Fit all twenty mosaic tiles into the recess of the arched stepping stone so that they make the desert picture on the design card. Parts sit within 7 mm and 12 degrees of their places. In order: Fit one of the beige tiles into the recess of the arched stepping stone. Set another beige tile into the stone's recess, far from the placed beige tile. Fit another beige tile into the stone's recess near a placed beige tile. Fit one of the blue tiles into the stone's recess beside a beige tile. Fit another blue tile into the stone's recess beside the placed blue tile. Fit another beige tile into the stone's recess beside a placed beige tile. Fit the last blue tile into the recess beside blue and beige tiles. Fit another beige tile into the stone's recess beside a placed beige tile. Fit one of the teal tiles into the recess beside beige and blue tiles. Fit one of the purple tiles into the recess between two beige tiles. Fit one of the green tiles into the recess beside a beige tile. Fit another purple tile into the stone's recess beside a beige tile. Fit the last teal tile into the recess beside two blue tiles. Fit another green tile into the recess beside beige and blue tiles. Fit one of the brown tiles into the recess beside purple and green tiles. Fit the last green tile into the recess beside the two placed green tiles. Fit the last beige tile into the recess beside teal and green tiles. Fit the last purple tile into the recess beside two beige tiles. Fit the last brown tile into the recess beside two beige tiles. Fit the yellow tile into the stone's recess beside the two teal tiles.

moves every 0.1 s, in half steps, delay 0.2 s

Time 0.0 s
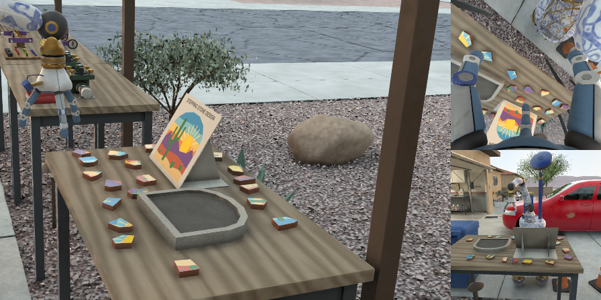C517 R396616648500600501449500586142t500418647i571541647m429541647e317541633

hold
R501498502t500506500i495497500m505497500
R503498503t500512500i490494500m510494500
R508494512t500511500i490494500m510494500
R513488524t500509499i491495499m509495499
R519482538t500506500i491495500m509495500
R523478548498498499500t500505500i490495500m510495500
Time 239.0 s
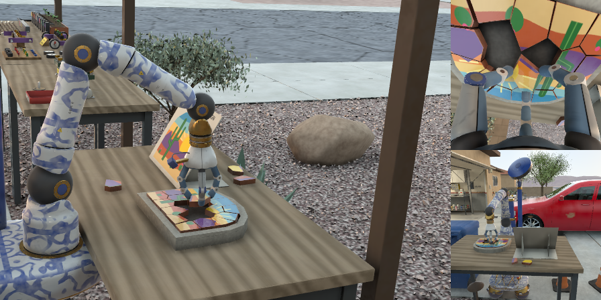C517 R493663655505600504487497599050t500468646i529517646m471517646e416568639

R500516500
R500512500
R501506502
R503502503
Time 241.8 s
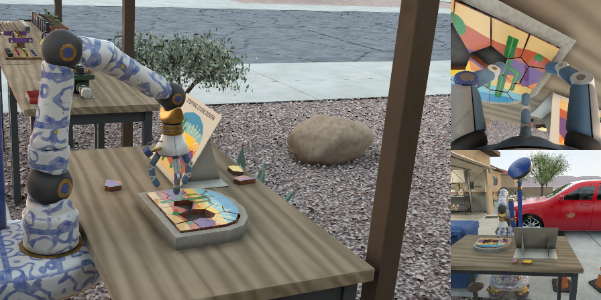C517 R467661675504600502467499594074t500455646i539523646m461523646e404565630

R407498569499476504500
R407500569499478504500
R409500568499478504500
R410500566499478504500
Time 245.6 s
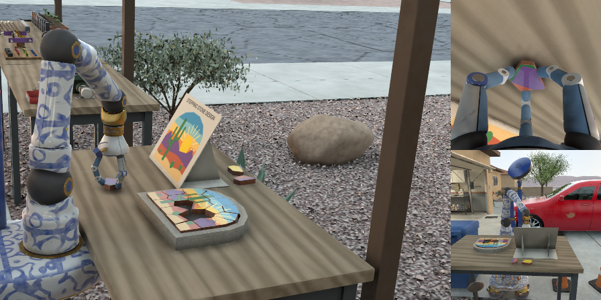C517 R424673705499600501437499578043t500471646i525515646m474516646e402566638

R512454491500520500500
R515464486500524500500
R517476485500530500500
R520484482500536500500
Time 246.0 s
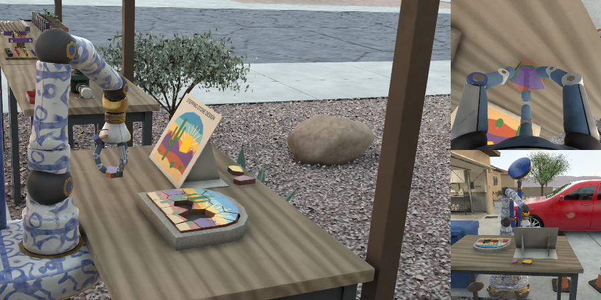C517 R426663703500600501446499584043t500471646i525515646m474516646e401565633

R521490480500538500500
R523494479498540501500
R523498479498540501500
R524500481500538500500
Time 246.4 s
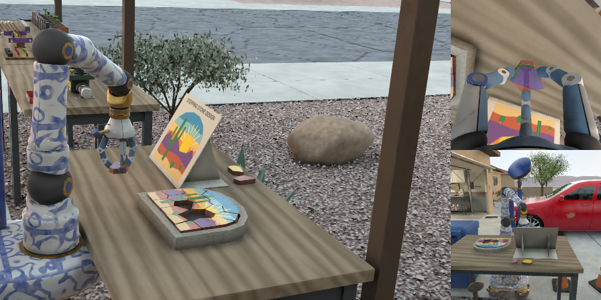C517 R430659699500600501469499595043t500471646i525515646m474516646e400565630

R521500480500538500500
R521498480500540500500
R523500479499540498500
R523500479499538498500
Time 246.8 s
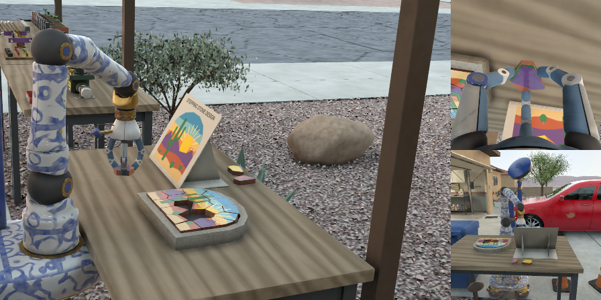C517 R436659694499600501502499600043t500471646i525515646m474516646e400565628

R524500481500538500500
R522498482500538500500
R521498480500540500500
R521500480500540500500
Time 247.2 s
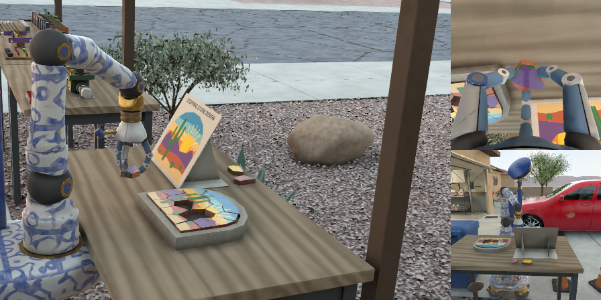C517 R440660691500600501526499597043t500471646i525515646m474516646e400565627

R523500479500538500500
R523498479498538501500
R523498479498540501500
R524500481500540500500
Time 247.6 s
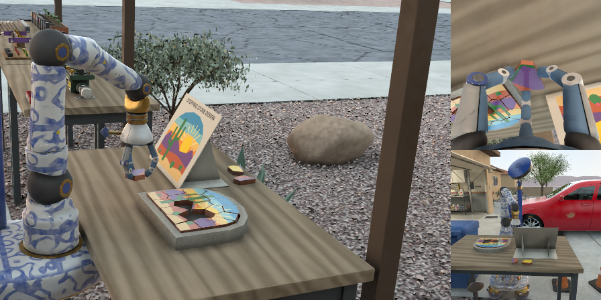C517 R445660686500600501552499585043t500471646i525515646m474516646e400565626

R521500480500538500500m520486490
R521498480499538498500
R521498480499538498500
R523500479500540500500
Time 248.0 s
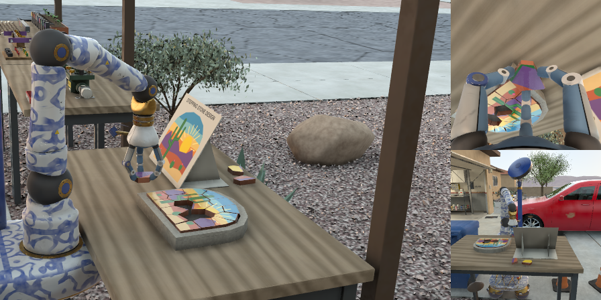C517 R450660682499600501575500567043t500470646i525515646m474515646e400565626

R523500479500540500500
R524500481500538500500
R522498482500538500500
R521500480500540500500
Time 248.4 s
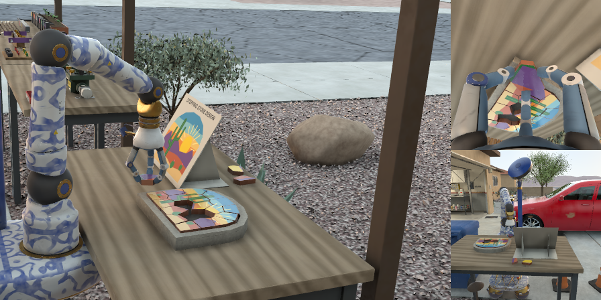C517 R455660678500600501590500543043t500470646i525515646m474515646e401565626

R521500480500540500500
R523500479500538500500
R523498479499538498500
R523498479499538498500
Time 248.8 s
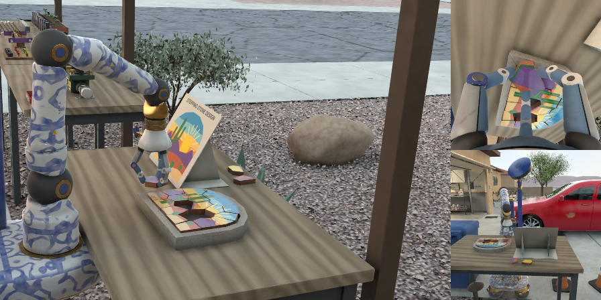C517 R459660674500600501599500515043t500470646i525515646m474515646e401565627

R521498480500540500500
R522500482500540500500
R524500481500538500500
R523500479498538501500
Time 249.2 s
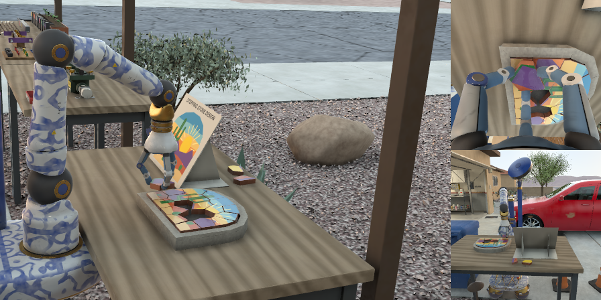C517 R464660670500600501599500486043t500470646i525515646m474515646e402565627

R523500479498538501500
R521498480500540500500
R521498480499540498500
R521500480499540498500
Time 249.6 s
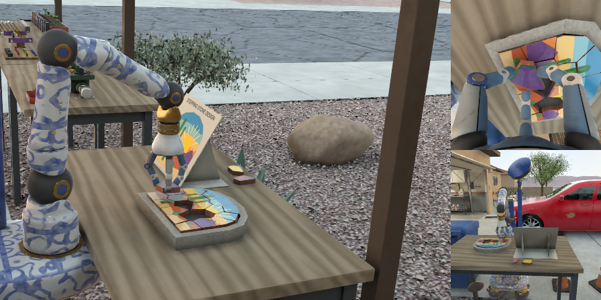C517 R469660666500600501591501459043t500470646i525515646m474515646e404565629

R524500481500538500500
R523500479500538500500
R521500480500538500500
R519502480500538500500
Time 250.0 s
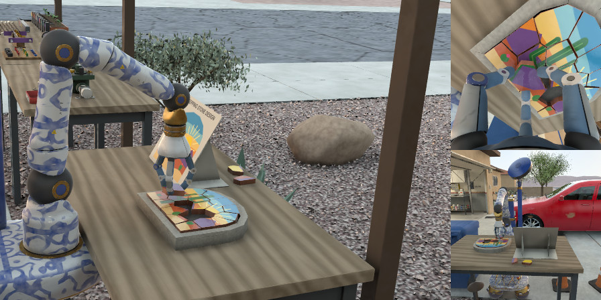C517 R474660661500600501576501435043t500470646i525515646m474515646e406565630

R520504482500534500500
R519508485499530498500
R513510488499524498500
R510512491500516500500t500517493i481487491
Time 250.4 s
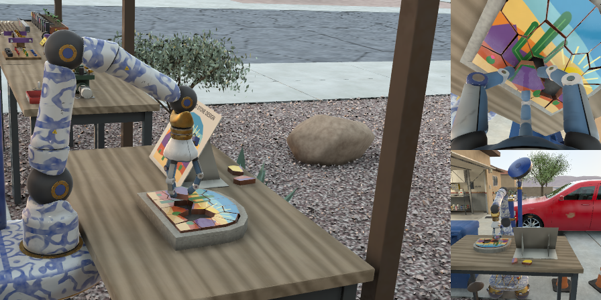C517 R478660657500600501556501417043t500470646i525515646m474515646e409566631

R505510495500508500500
R502506499500504500500
R500502500
hold
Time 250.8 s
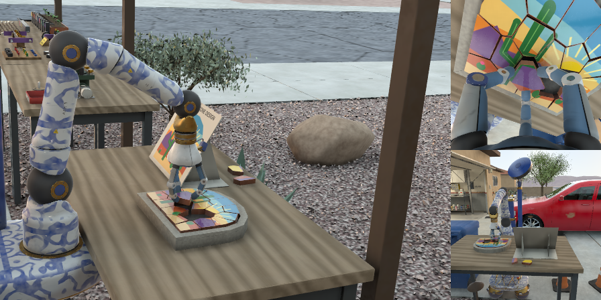C517 R480663656500600501547501412043t500470646i525514646m474515646e410566632

hold
hold
hold
R500500500502500501500
R502500499507500504500
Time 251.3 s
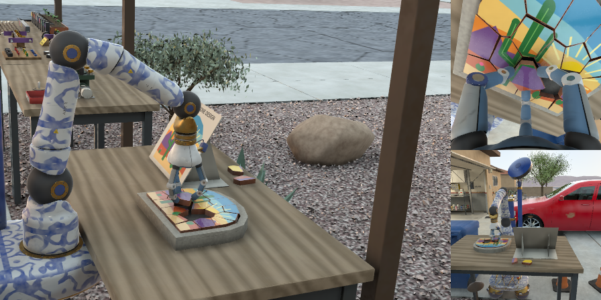C517 R480663656500600501547501412043t500470646i525514646m474515646e410566632

R503500497512500507500
R503500497517500508500
R501500498514500507500
R502502499510500506500
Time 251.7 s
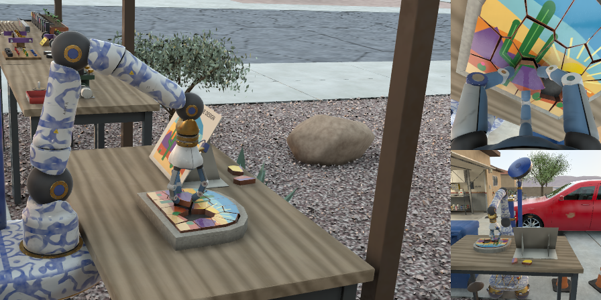C517 R481663656496600509547510412043t500470646i525514646m474515646e412566632

R502504499
R500506500502500501500
R498506501
R500504500
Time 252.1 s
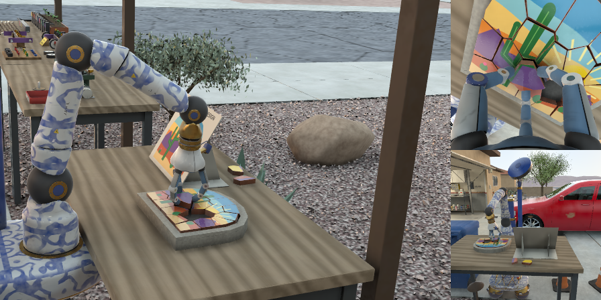C517 R481664656493599513547515413043t500470646i525514646m474515646e413566633

R501502498
hold
R501500496
hold
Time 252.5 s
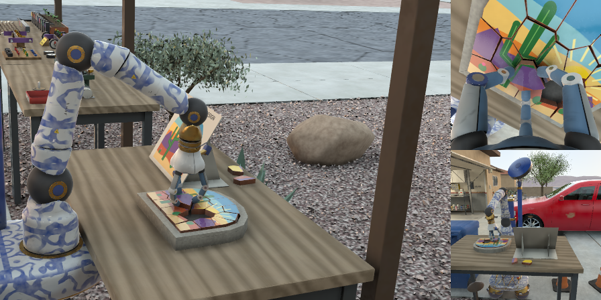C517 R481665655493599514547515413043t500470646i525514646m474515646e414567633

R501498498
hold
R500500500498500499500
R500502500496500499500
R499502502491500498500
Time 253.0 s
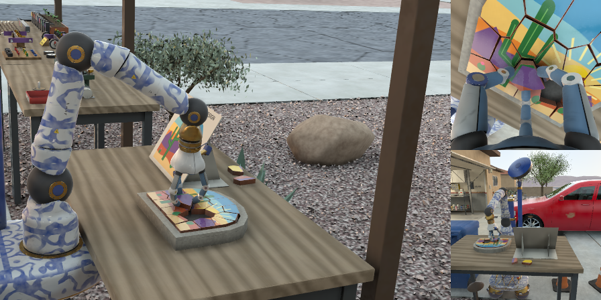C517 R481665655494599513547515413043t500470646i525514646m474515646e414567633

R499502502488500495500
R499502502488500493500
R499502502488500495500i480489491
R499502504491500496500
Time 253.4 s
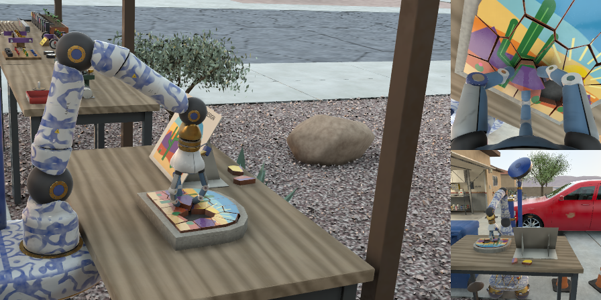C517 R481666655497600506547507412043t500470646i525514646m474515646e413566633

R499502502495500495500
R498500501497500497500
hold
hold
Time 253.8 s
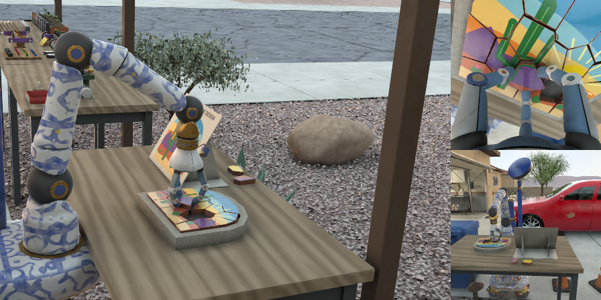C517 R481666656499600501547501412043t500470646i525515646m474515646e412566633

hold
Rt500513495i485491494m515489494
R500498500t500504499i495497499m505496499
Rt500499500i501500500m499500500
Rt500499500i501501500m499501500
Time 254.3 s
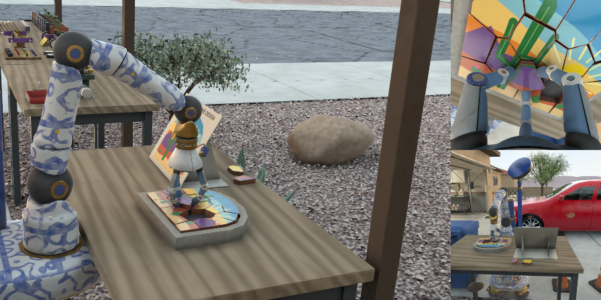C517 R481666656499600501547501412044t500470646i525515646m473515646e412566633

R500496500t500499500i501501500
R500490500t500498500i502501500m499501500
R502480499t500495500i505503500m496502500
R503470503501502502500t500495500
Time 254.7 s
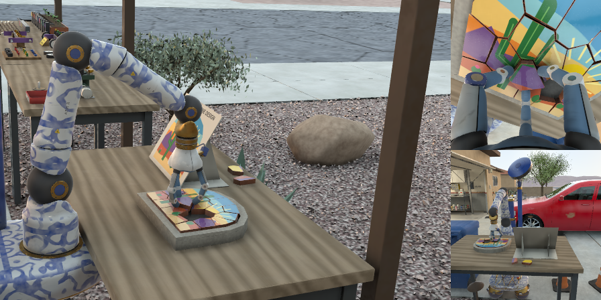C517 R481665656500600501547501412048t500468646i527516646m472516647e412566633

R514468515502504501500i504502500m497502500
R524472527504506501500t500498500
R539484543508508500500
R553494558511512501500
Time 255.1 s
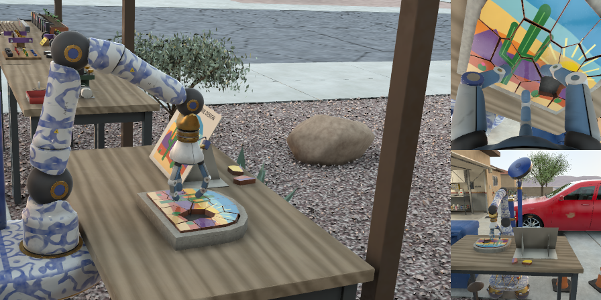C517 R483660658499600502545502411058t500463646i532519647m468519647e412566634

R564502570513516503500
R571504578515518502500
R573504580515518502500
R573504580515516502500
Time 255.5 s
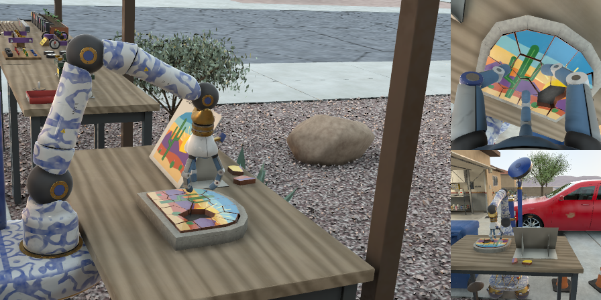C517 R494658671498599510537510407059t500462646i532519647m468519647e424571643

R573506578515516502500
R570506576515516502500
R565504571515516502500
R562504568515514502500
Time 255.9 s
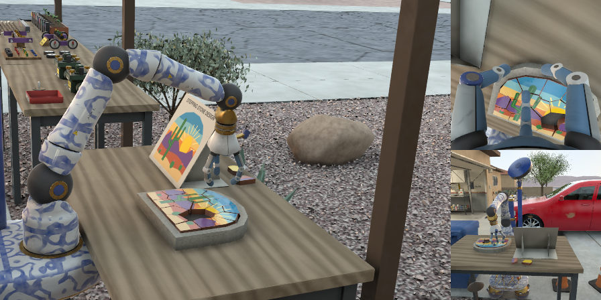C517 R509659688497598520525520405059t500462646i532519647m468519647e438579652

R556504568515514502500
R552508571513514503500
R543510575515510502500
R532514580518508504500
